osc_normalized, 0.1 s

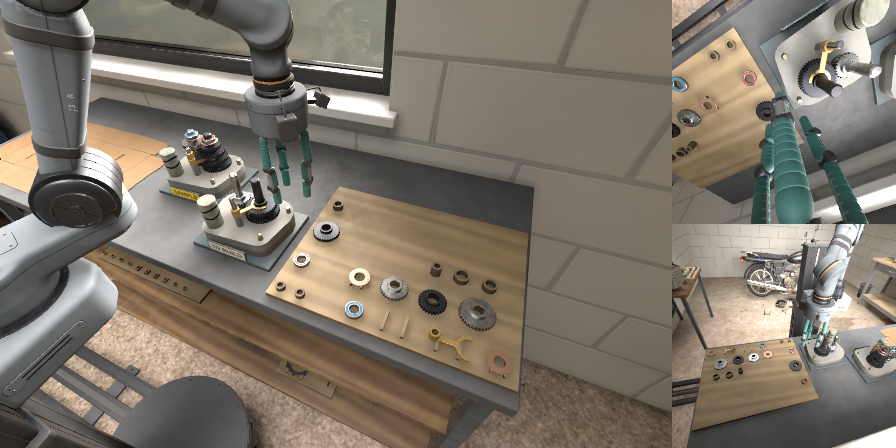R 451 -254 146, -2 1 -100, -26 97 2, 53. Base. Camera 27 -577 557, 63 33 -70, 43 -90 -4

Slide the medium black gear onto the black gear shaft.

[0.041, -0.088, -0.107, 0.000, 0.000, 0.000, 0.18, 0.000, 0.000, 0.000]
